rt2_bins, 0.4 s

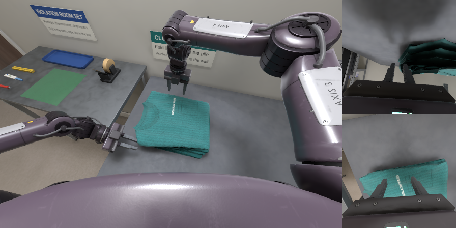R 560 -28 146, 0 0 -100, -32 -95 0, 66. L 303 157 74, -14 -85 -51, 99 -16 0, 22. Base. Head 0 57. Camera 125 2 601, 54 0 -84, 0 -100 0

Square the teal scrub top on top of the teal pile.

0 128 128 128 128 128 128 101 126 121 127 128 128 128 203 128 128 128 128 128
